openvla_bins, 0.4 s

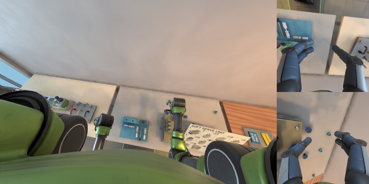R 296 155 883, -2 3 100, -16 -99 3, 62, tips 0 -39 146, 12 38 147, -12 41 147. L -263 274 749, 0 51 86, -99 -14 9, 48, tips 0 33 145, 12 -32 146, -12 -32 147. Base. Camera 1022, 0 -51 -86

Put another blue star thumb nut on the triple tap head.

138 123 161 116 148 218 97 128 130 127 128 127 127 128 125 127 128 128 128 128 128 128 98 128 128 128 128 128 128 128 128 128 128 128 128
